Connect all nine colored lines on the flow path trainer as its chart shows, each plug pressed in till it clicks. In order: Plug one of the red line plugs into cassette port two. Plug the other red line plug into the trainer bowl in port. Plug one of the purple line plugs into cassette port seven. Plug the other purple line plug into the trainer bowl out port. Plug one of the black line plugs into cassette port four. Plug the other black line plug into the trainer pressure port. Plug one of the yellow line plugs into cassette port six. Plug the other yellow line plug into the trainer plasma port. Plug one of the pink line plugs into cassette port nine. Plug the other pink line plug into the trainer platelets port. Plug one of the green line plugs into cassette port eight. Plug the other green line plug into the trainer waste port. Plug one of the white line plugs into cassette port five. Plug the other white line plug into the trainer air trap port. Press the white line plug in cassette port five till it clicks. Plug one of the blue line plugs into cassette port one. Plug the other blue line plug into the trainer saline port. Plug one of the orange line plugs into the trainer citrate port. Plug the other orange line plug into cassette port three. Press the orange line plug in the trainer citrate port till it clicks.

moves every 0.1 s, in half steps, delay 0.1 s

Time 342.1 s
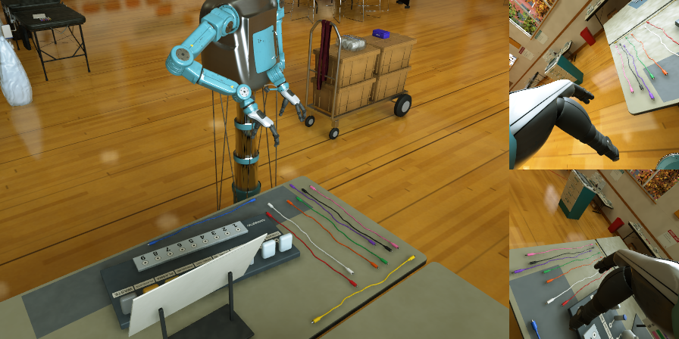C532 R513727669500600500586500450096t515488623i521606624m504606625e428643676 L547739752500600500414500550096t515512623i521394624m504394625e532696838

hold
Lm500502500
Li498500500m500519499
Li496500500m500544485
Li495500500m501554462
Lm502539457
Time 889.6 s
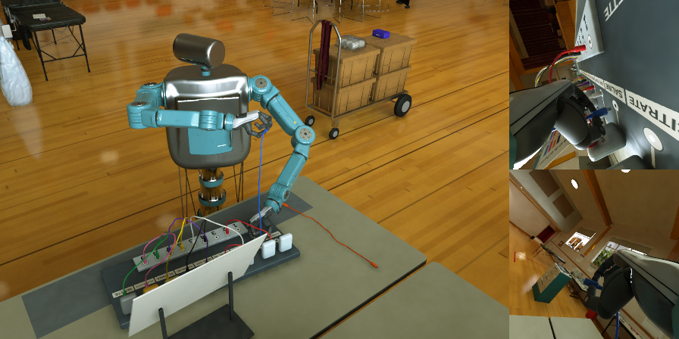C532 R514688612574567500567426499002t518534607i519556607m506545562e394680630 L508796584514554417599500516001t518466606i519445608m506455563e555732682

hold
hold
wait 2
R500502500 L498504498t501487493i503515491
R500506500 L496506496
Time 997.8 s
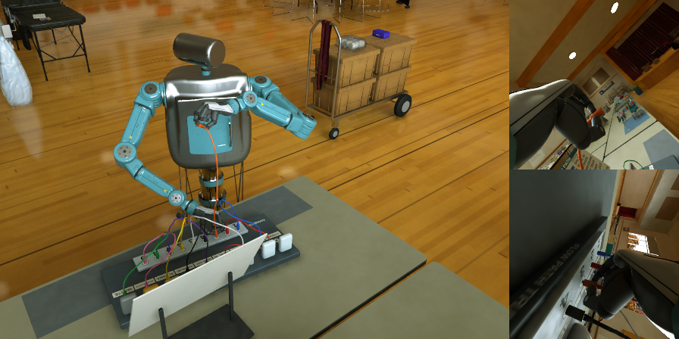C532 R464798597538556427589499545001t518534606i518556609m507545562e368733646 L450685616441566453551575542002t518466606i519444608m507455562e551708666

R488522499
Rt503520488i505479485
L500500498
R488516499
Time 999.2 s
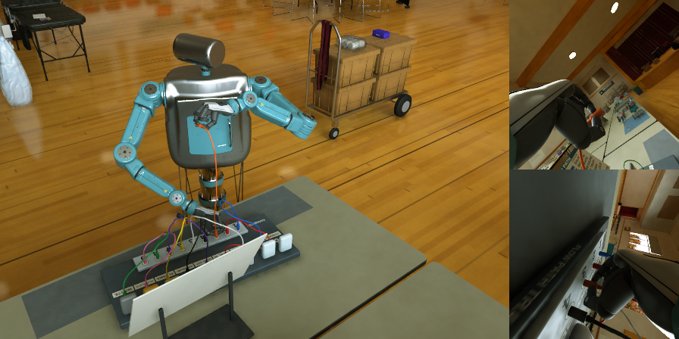C532 R464799597537557427589500545002t517534607i518557610m507545562e369734646 L450685616441566453551575542002t518466606i519444608m507455562e551708666

Rt500497499i500501499
R500500500t500496500i500503499
Rt500498500
Rt500501500
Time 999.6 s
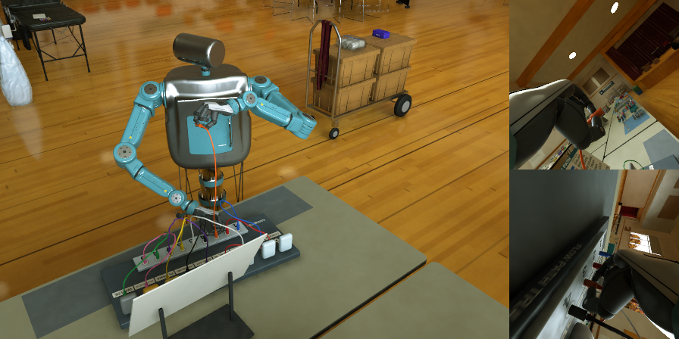C532 R464798597536557426590501545007t517531606i518560609m507545562e369734646 L450685616441566453551575542002t518466606i519444608m507455562e551708666

R498498504
R495494510i500501500m500499502
R490488523t500501500i500501499m500499506
R484478533i500500499m500500507
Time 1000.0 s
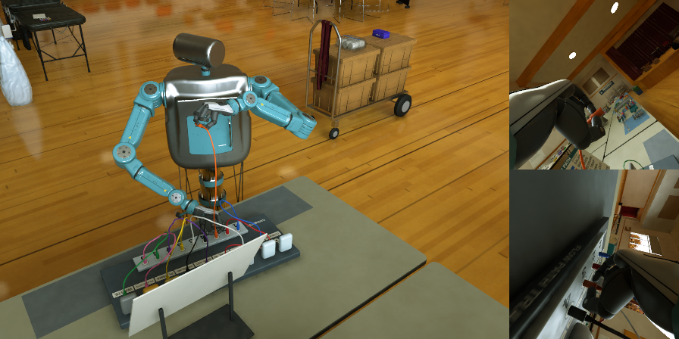C532 R463798598536557426589501545006t517532606i518562609m507544563e367734646 L450685616441566453551575542002t518466606i519444608m507455562e551708666

R481462543m500500506
R479444546m500500506
R481428541t501500500
R484414533
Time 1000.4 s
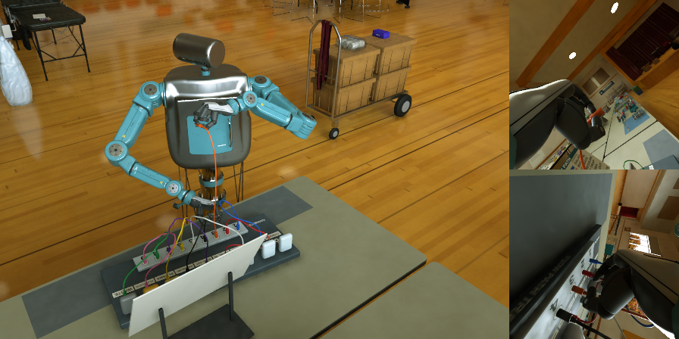C532 R459790606536557426590501545006t517532606i518562608m507544571e358733650 L450685616441566453551575542002t518466606i519444608m507455562e552708666

R490406525
R493408520
R495428516
R497454510
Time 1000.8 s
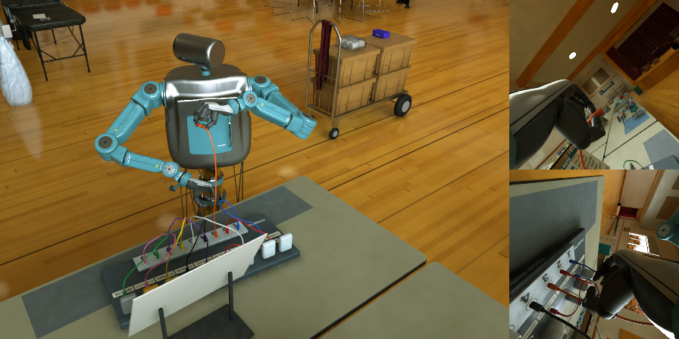C532 R457771612536557426590501545006t518532606i518562608m507544574e350725650 L450685616441566453551575542002t518466606i519444608m507455562e552708666

R498478504m499500501
R500494500
hold
hold
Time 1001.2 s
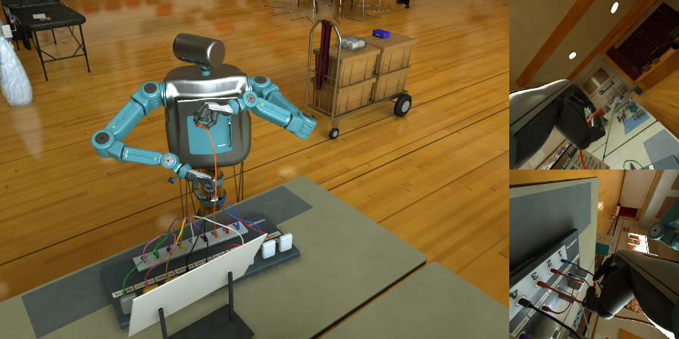C532 R456765613536557426590501545006t518532606i518562608m506544574e348721649 L450685616441566453551575542002t518466606i519444608m507455562e552708666

R500488500 L506508502
R500474500 L516520501
R500450500502502498500 L534540502500500498500
R500432500504504498500 L550556503498500496500
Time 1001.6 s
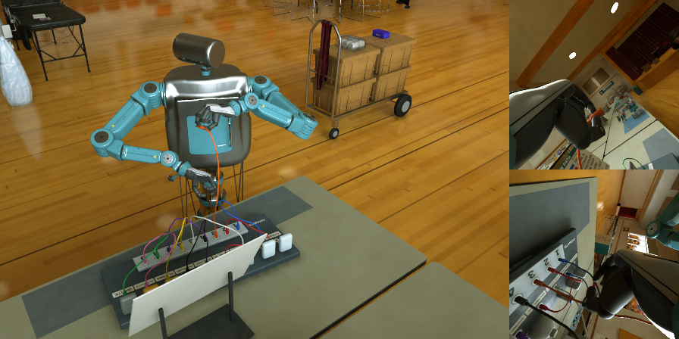C532 R456762613536557426589501545006t518532606i518562608m506544574e348720648 L451687616441566453551575542002t518466606i519444608m507455562e553709667

R498420498508508495500 L560570504495502490500
R494420496511514491500 L566578503493502482500
R479436491517522489500 L567580505488502475500
R465456486519526487500 L565580506486500469500e550480559
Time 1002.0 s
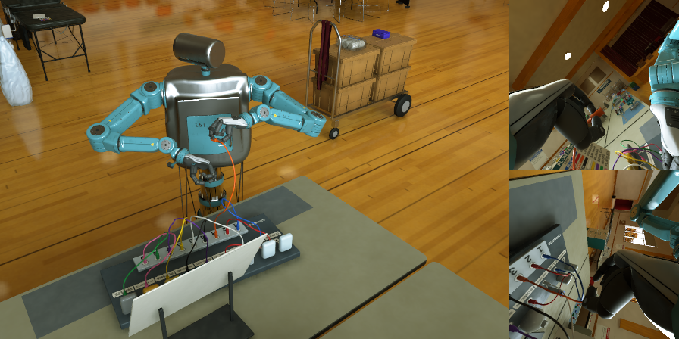C532 R455745613533560428593493537006t518532606i518562608m506544574e346713647 L465703617447569450558572538002t518466606i519444608m507455562e564713679

R446476480521528485500 L565580506484500465500
R434490476523528482500 L565580506484502465500t500493497i502508496
R428496475523528482500 L563580506484502465500i502507496
R428498475521528485500 L565580506484500465500
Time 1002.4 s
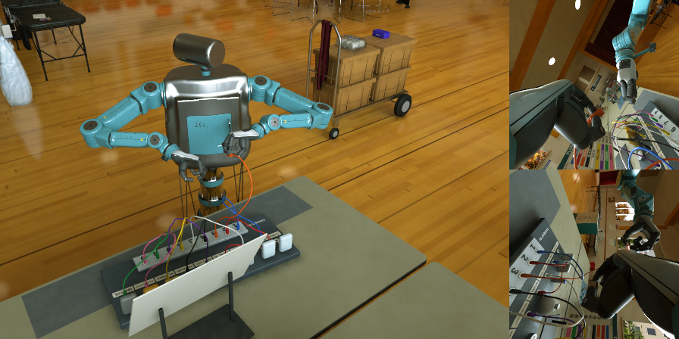C532 R445741609527567431596480518006t518532606i518562608m506544574e339711652 L478718618462573443573561530002t518466606i519444608m507455562e573709691

R426498477521528485500 L565580506483500463500
R426498479521530485500 L565582506483500463500i500507496
R425498481523530484500 L565582506484502465500
R425498483523528484500 L565582506484502465500
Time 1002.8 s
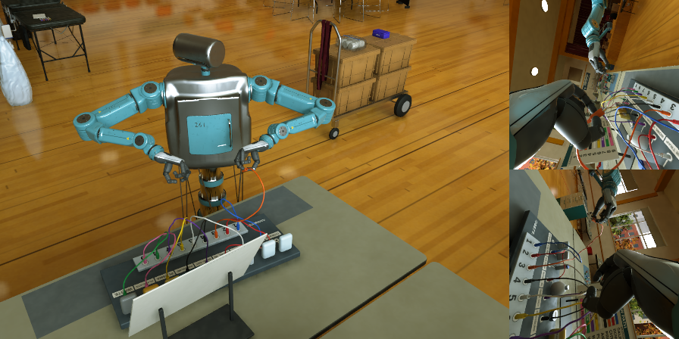C532 R427741604521576439594467491006t518532606i518562608m506544574e329708662 L494738619484572433588541523002t517466606i519444608m507455562e578708701

R425496485521528485500 L564582504482500465500i501508495
R425496487521528485500 L565582506482500465500i501507496
R425498487523528484500 L565582506484500465500
R425498487523528484500 L562582504484500465500
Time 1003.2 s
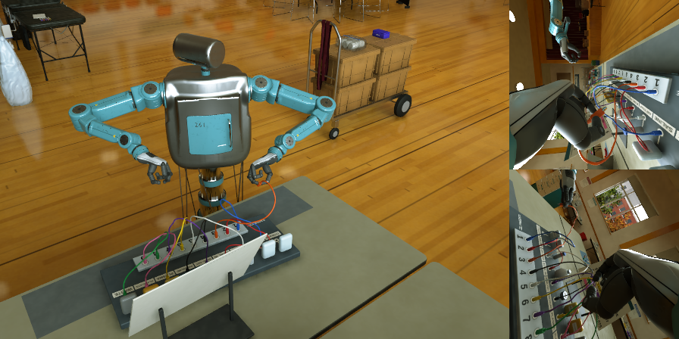C532 R413740602519582447586460469006t518532606i518562608m506544574e322703672 L507753620498566425596523518002t517466607i518444608m507455562e580709709

R425498487521528485500 L556580494486500469500
R425498487521528485500 L547580485488500477500
R425498483523528484500 L534576470493500484500i502508495
R427498481523528486500 L521574458497500490500i501507496
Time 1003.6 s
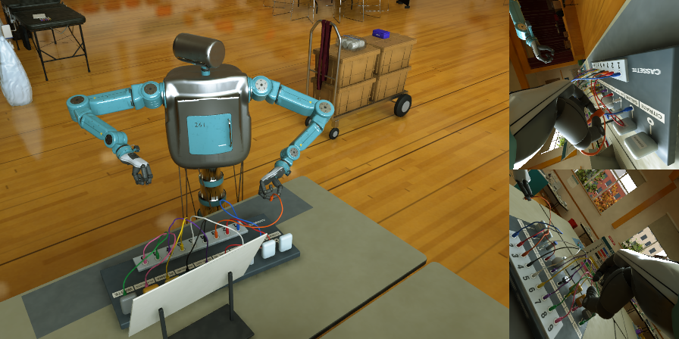C532 R395740599519589458571458443006t518532606i518562608m506544574e318697681 L520772618512556418599502516002t517466607i518444608m507455562e579715713

R433498481519526487500 L513570451i502508495
R441498484517522489500 L511564449
R457500491513516491500 L509554449t501491496i502509494
R474500494508510495500 L507546451t501490495i502510493
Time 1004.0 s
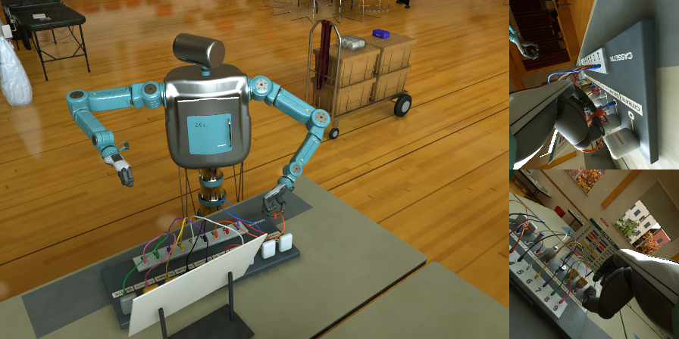C532 R382740596521592468556462426006t518532606i518562608m506544574e316693686 L523786607513555417599500516001t518466607i519444608m507455562e574723705

L507538453t501488494i502511492
R496500498500502500500 L507530457t501490495i500510494
L506522466t501494497i498507496
L502518474
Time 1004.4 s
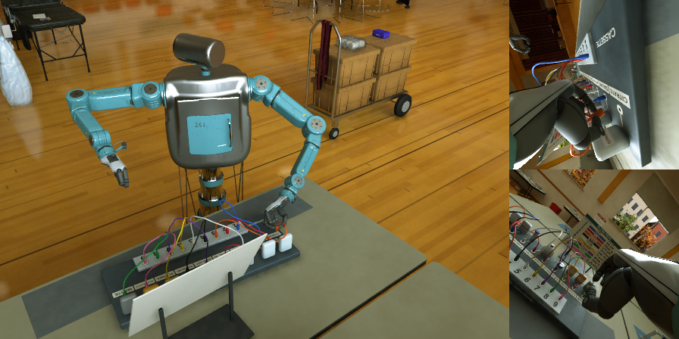C532 R380740595521593469552462424006t518532606i518562608m506544574e316692686 L525793598513555417599500516001t517465606i521444608m507455562e568727696

L503512482
L501506490
hold
hold
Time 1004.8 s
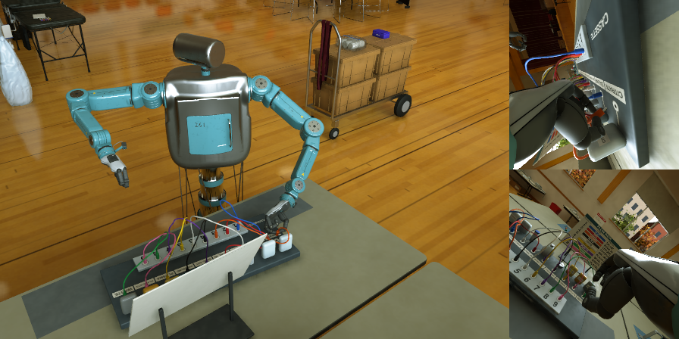C532 R380740595521593469552462424006t518532606i518562608m506544574e316692687 L525796595513555417599500516002t518466606i519444608m507455562e565728692

L502500500
hold
hold
hold
L498504498492500499500
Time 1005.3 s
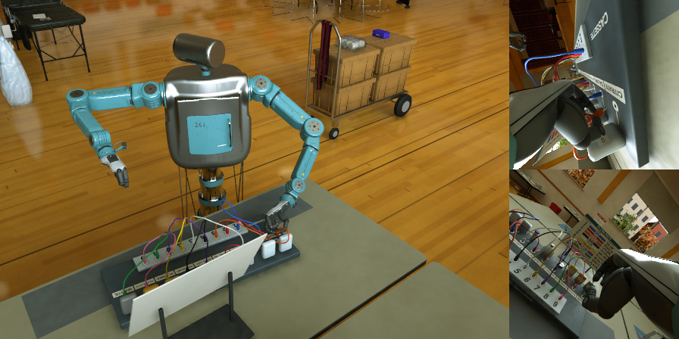C532 R380740595521593469552462424006t518532606i518562608m506544574e316692687 L525796595514555417599500516002t518466606i519444608m507455562e565728692

L496508496484500499500
L496514496476500498500t501493497
L498516496472500496500
L500516498476500496500
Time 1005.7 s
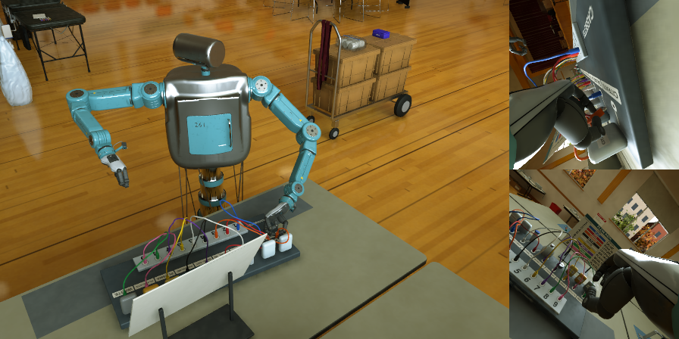C532 R380740595521593469552462424006t518532606i518562608m506544574e316692687 L524797594514546412599500516002t518466606i519444608m507455562e562735696

L500512500484498497500
L500508500492498499500
L500506500
L502506500
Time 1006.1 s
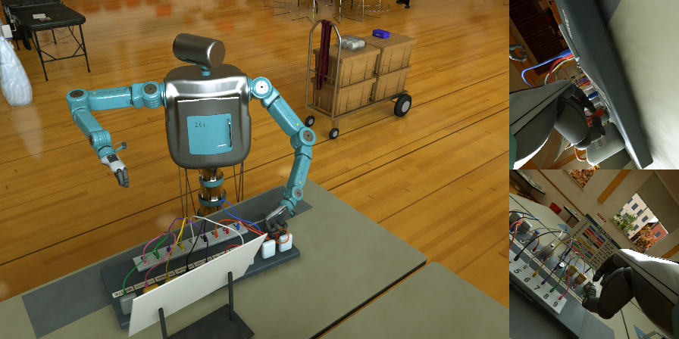C532 R380740595521593469552462424006t518532606i518562608m506544574e316692687 L524799593515534407599500516002t518466606i519444608m507455562e557743700

L502508502
hold
L500508504t501492496i502508495
L502508506t501490495i502509494
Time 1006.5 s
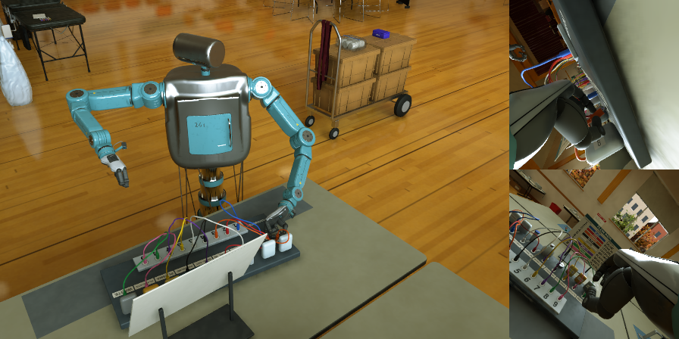C532 R380740595521593469552462424006t518532606i518562608m506544574e316692687 L525799593515534407599500516002t518466606i519444608m507455562e557743700

L502510506t501489495i502511493
L505510508t501488494i502512492
Lt502487493i503513491
L505510508510500499500t503486493i502514490
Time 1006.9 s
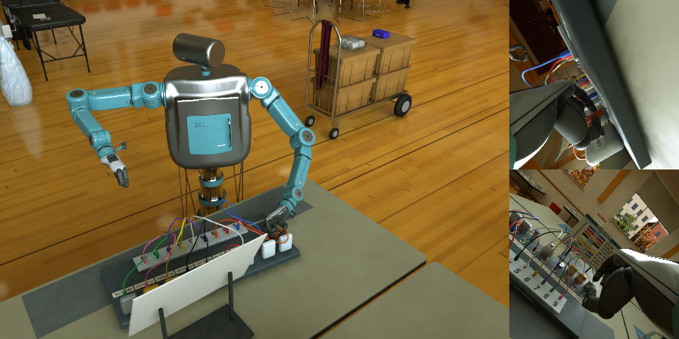C532 R379740595521593469552462424006t518532606i518562608m506544574e316692687 L525800594515534407599501516001t517465606i520444608m507455562e557743700

L502506506518500501500
L500502506522500502500i503514491
L500502506524500504500
L501504508524500504500
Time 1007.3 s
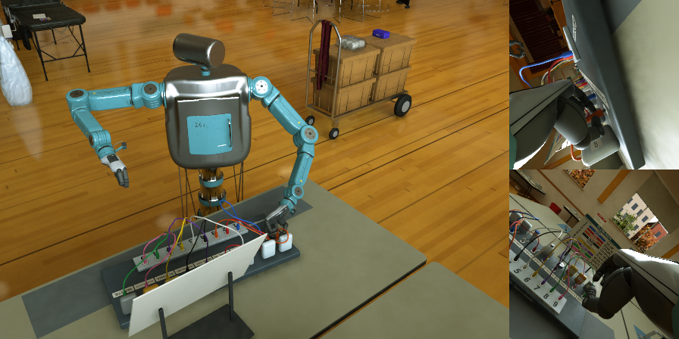C532 R380740595521593469552462424006t518532606i518562608m506544574e316692687 L525800595515545412599500516001t517465606i519444608m507455562e560739698

L501504508524500504500
L501504508524500502500
L503504508522500502500
L505504508516500503500
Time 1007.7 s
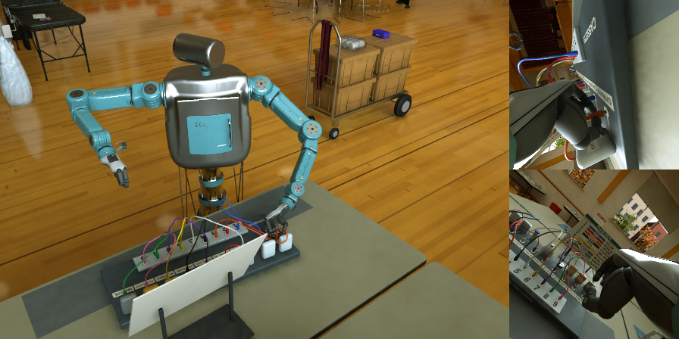C532 R380740595521593469552462424006t518532606i518562608m506544574e316692687 L525801595513558420599500516001t517465606i519443609m507455562e563730691

hold
hold
hold
hold
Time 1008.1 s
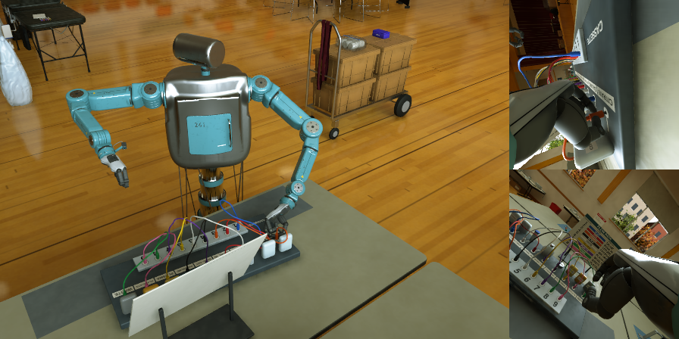C532 R380740595521593469552462424006t518532606i518562608m506544574e316692687 L525801596512562423599501516001t517465606i519443609m507455562e564726688

L502508506t503484491i504517487
L504512506t504481488i505520484
L505514508t504480488
L507516508
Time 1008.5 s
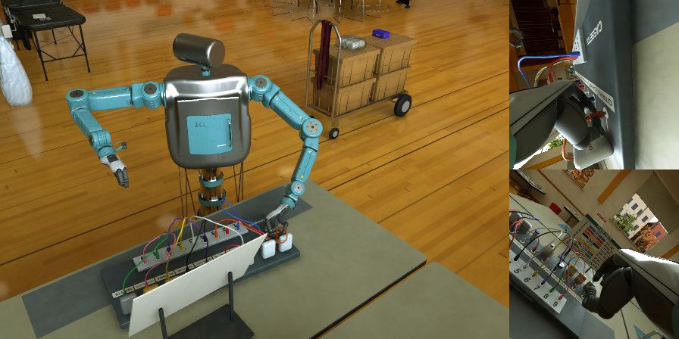C532 R380740595521593469552462424006t518532606i518562608m506544574e316692687 L525801596512562422599501516001t517465606i518443609m507455562e564726688

L507518508
L509516507
L509516509
L511518507
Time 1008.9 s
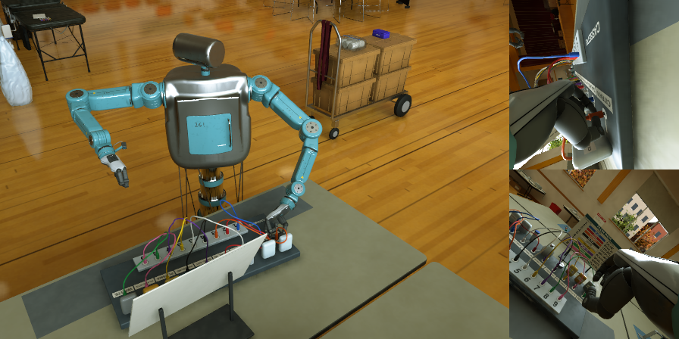C532 R379740595521593469552462424006t518532606i518562608m506544574e316692687 L525802596512562422599501516001t517465606i518443609m507455562e564727689

L509520507
L509524507
L509524507
L509524507
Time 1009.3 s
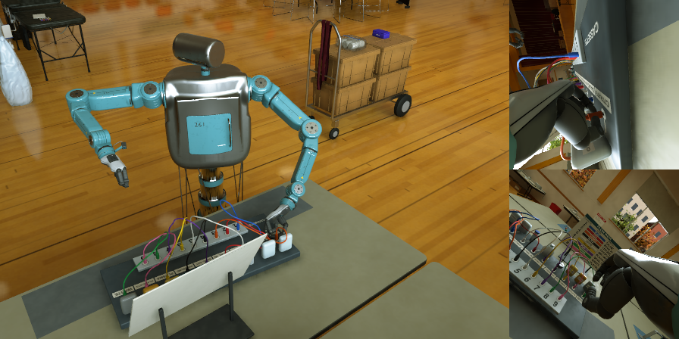C532 R379740595521593469552462424006t518532606i518562608m506544574e316692687 L525802596512562422599501516001t516465606i518443609m507455562e563728689

hold
hold
hold
L504510506t505482490
L502506504t504487493i504515489
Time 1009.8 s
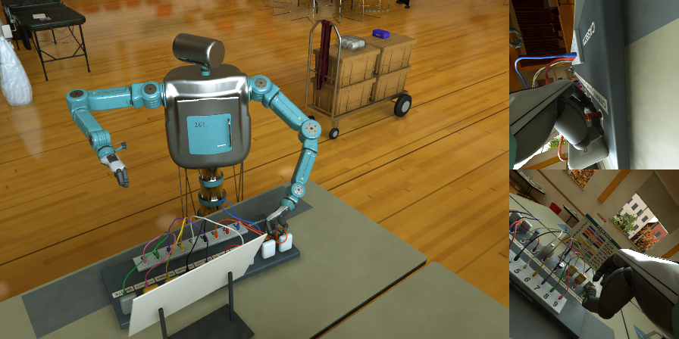C532 R379740595521593469552462424006t518532606i518562608m506544574e316692687 L525803596512562422599501516001t516465606i518443609m507455562e563728688

L500506502502500498500t501495498i501506497
Lt500501500i500499500
hold
L502504502t500502500i500498500
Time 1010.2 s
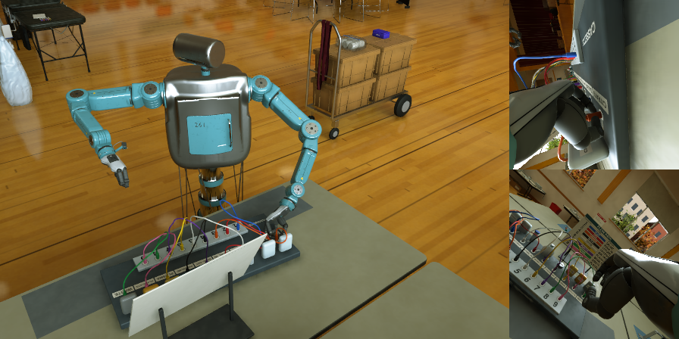C532 R380740595521593469552462424006t518532606i518562608m506544574e316692686 L524804596513562423599500516002t516465606i518442609m507455562e563728688

Lt500503500i500497500
Lt500504500i499496500
Lt500502500i499495499m500500502
Lt501501500i500497499m500501506
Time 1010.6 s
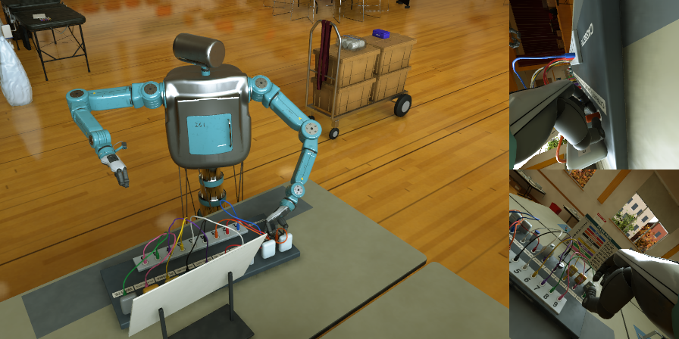C532 R380740595521593469552462424006t518532606i518562608m506544574e316692687 L525804597513563423599500516006t516468606i518439609m507455562e563728688

Li500499499m500502507
L500500500498500500500m500501507
L498494500490500499500m500500506
L500488498482500497500
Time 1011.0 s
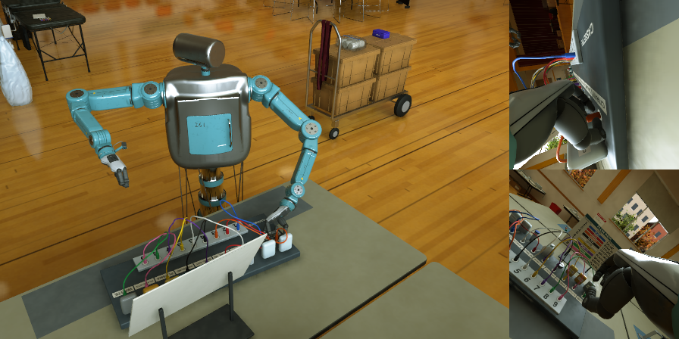C532 R380740595521593469552462424006t518532606i518562608m506544574e316692687 L525804596513562423599500516008t517469606i518436608m507457570e563728688

L502486498484500497500
L502484496
hold
L500496498
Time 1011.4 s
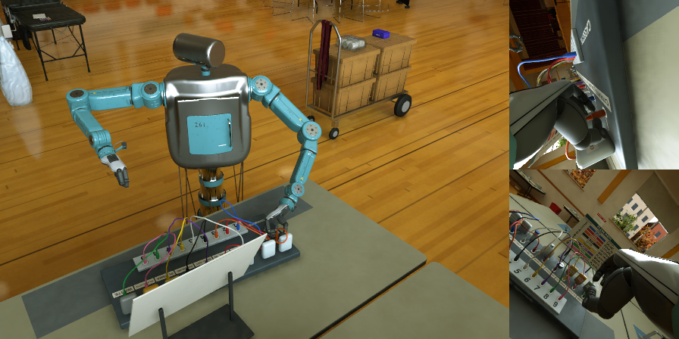C532 R380740595521593469552462424006t518532606i518562608m506544574e316692687 L525801596514555417599500516008t517469606i518436608m507457574e563732693

hold
Lt500498500i500503500
Lt501495500i501505500
Li501505500
Lt500497500i500505500
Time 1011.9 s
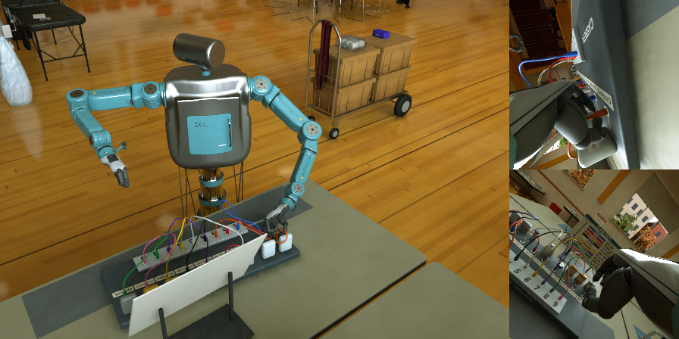C532 R380740595521593469552462424006t518532606i518562608m506544574e316692687 L525800596514554417599500516006t517468606i518438608m507457574e563732693

L500500500t500503500i500503500
Lt501498498i501504497m500500499
Lt501492495i502508494m500500497
Lt501487493i502511493
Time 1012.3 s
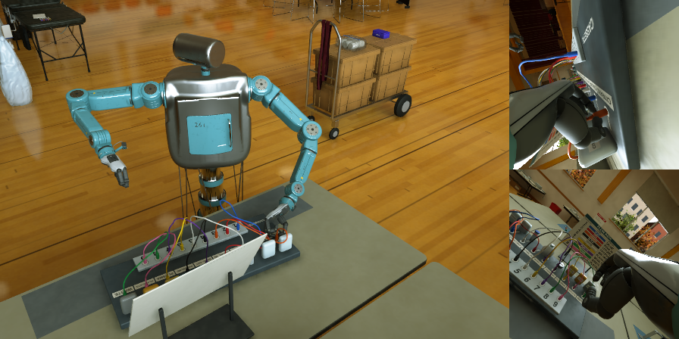C532 R380740595521593469552462424006t518532606i518562608m506544574e316692687 L525800596514554417599500516003t518467606i518442608m507457574e563732693

Lm500500497
Lt501490496i502509496m500500497
Lt500494498i501506498m500500497
L500502500m500500497
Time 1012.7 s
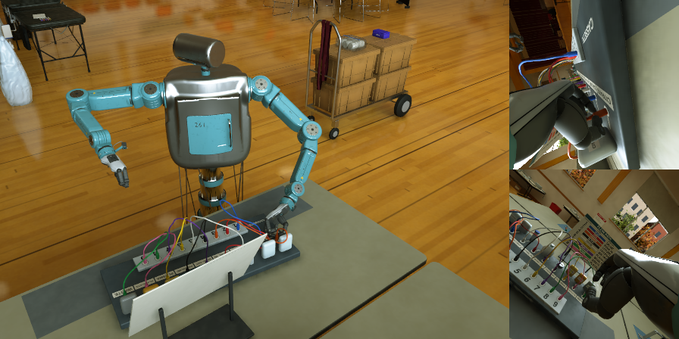C532 R380740595521593469552462424006t518532606i518562608m506544574e316692687 L525800596514554417599500516001t518465606i518443607m507457570e563732693

L500504500m500500497
Lm500500497
Lt501494496i501507496m500500497
Lt501492496i502508495m500499498
